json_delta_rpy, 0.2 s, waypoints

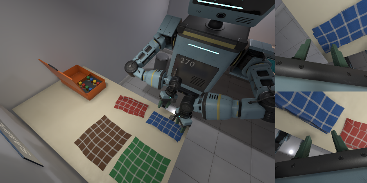R 298 -66 106, 24 -7 -97, 68 -70 22, 54. L 387 88 114, 8 12 -99, -72 -68 -14, 54. Base. Camera 855 31 831, -58 -33 -74, -54 84 6

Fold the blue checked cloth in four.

{"right": {"position": {"x": 2.3, "y": 23.0, "z": 0.1}, "rotation": {"roll": 4.5, "pitch": 2.7, "yaw": -14.0}}, "left": {"position": {"x": 17.2, "y": -21.3, "z": -0.4}, "rotation": {"roll": -1.3, "pitch": 4.7, "yaw": 15.4}}, "base": {"forward": -0.1, "left": 0.0, "turn_left": 0.0}}
